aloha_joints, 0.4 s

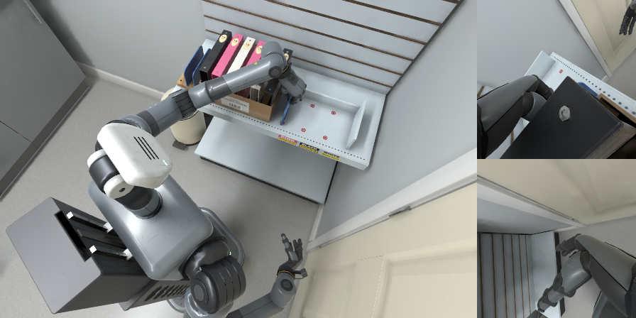R joints -41 13 9 96 -92 40 -140, 350 -281 609, 60 78 -17, 38 -47 -80, 96, tips 17 -13 122, 29 106 123, 6 107 125, -18 107 121. L joints 52 27 -26 79 62 -80 -40, 687 91 866, 16 8 -98, -28 96 4, 0, tips 17 -38 123, 24 -53 124, 6 -51 124, -13 -50 120. Torso joints 545. Base. Camera 89 -254 1752, 28 30 -91, 73 -68 0
[0.913, 0.471, -0.451, 1.374, 1.087, -1.398, -0.701, 0.00, 0.017, -0.038, 0.123, 0.024, -0.053, 0.124, 0.006, -0.051, 0.124, -0.013, -0.050, 0.120, -0.713, 0.223, 0.153, 1.679, -1.612, 0.694, -2.447, 1.00, 0.017, -0.013, 0.122, 0.029, 0.106, 0.123, 0.006, 0.107, 0.125, -0.018, 0.107, 0.121, 0.545, 0.000, 0.000, 0.000]

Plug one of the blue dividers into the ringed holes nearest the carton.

[0.913, 0.455, -0.486, 1.327, 1.065, -1.386, -0.710, 0.00, 0.021, -0.070, 0.107, 0.023, -0.036, 0.115, 0.006, -0.039, 0.118, -0.013, -0.047, 0.119, -0.709, 0.227, 0.151, 1.678, -1.619, 0.693, -2.437, 1.00, 0.017, -0.013, 0.122, 0.029, 0.106, 0.124, 0.006, 0.107, 0.125, -0.018, 0.107, 0.121, 0.544, 0.000, 0.000, 0.000]
